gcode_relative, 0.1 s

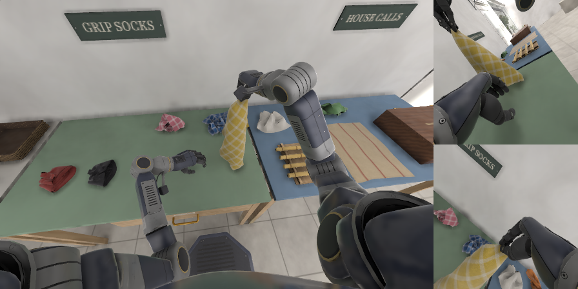R 557 -151 1182, 39 9 -92, 90 19 40, 0, tips 13 39 124, 21 51 126, 7 50 126, -13 47 122, -28 49 109. L 433 37 911, 16 -37 -92, -31 86 -40, 41, tips 15 -19 124, 21 -75 125, 4 -75 125, -13 -75 122, -28 -77 109. Base. Camera 108 -10 1492, 61 -7 -79, -12 -99 0

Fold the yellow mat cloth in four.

T1 G91 G1 X0.1 Y1.5 Z2.5 A0.1 B-0.3 C0.0 S0.0
T2 G91 G1 X1.6 Y1.8 Z1.3 A-0.2 B0.2 C0.5 S41.0
